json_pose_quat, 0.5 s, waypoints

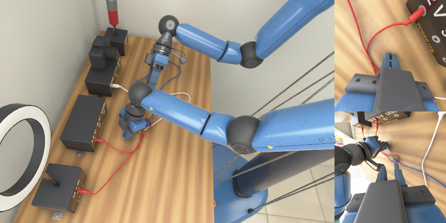R 530 -92 135, 17 69 -70, 26 -72 -64, 24. L 590 61 16, 19 17 -97, 67 -74 0, 8. Base. Camera 482 405 731, -4 -56 -83, -99 -10 11
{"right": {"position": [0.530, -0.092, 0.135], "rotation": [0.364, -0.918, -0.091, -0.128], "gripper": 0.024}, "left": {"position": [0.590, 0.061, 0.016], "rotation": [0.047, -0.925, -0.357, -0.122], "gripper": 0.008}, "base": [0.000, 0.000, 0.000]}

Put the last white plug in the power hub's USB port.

{"right": {"position": [0.536, -0.083, 0.131]}, "left": {"position": [0.616, 0.043, 0.055], "rotation": [-0.137, -0.929, -0.298, -0.171], "gripper": 0.000}}
